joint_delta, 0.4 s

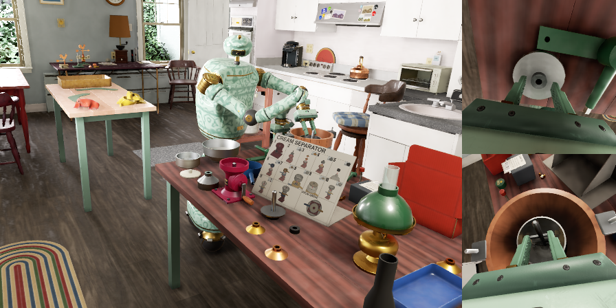R joints 66 -12 -14 71 115 119 0, 711 -145 197, 55 -32 -77, -50 -86 -1, 34. L joints 89 16 -98 102 105 -98 95, 438 15 43, 1 0 -100, -40 -92 -1, 50. Torso joints 236. Base. Camera 1563 -1859 709, -59 74 -32, 78 63 4

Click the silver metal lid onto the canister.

R500500500502499501499500 L476496495481476514479500 B500500500
